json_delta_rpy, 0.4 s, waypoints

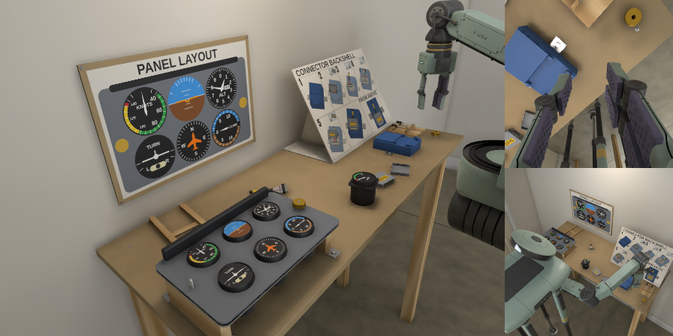R 493 -465 137, 0 2 -100, -72 -69 -1, 37. Base. Camera 179 615 459, 64 -62 -45, -72 -69 -7

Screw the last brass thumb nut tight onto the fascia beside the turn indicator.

{"arm": {"position": {"x": -6.4, "y": -87.3, "z": -54.0}, "rotation": {"roll": -0.6, "pitch": -0.1, "yaw": 6.7}}, "base": {"forward": -0.1, "left": 0.3, "turn_left": 0.0}}
